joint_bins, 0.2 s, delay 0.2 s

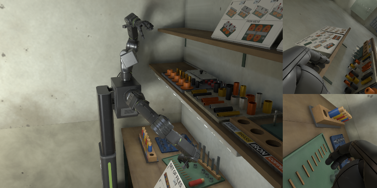R joints 62 79 -109 89 -27 52 27, 347 -357 892, 30 26 -92, -34 93 15, 46, tips 13 10 105, 20 68 105, 5 69 105, -8 33 55, -18 33 50. L joints 157 21 -63 81 124 -65 25, 180 -84 1701, 30 -53 -80, -18 79 -59, 81, tips 13 10 103, 18 -89 104, 3 -90 105, -11 -90 102, -24 -88 86. Torso joints 850. Base. Camera -227 -1563 1816, 23 92 -32, 97 -25 -2

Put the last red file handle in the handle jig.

135 113 124 102 113 140 156 146 128 128 128 128 128 128 128 128 128 128 128 128 128 128 128 128 128 128 128 128 128 128 255 128 128 128 128 128 128 128 128 128 128 128 128 128 128 128 128 128 128 128
